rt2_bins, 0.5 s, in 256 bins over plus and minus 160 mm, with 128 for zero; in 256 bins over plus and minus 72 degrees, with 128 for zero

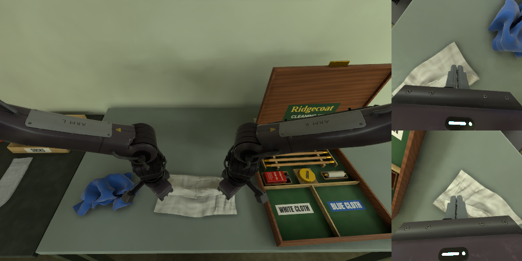R 430 -122 77, 8 1 -100, -66 75 -5, 2. L 428 124 77, 8 0 -100, 70 71 5, 2. Base. Head 0 46. Camera 137 0 689, 69 0 -72, 0 -100 0

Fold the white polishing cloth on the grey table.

0 124 128 127 128 128 128 255 125 128 127 128 127 128 253 128 128 128 128 128
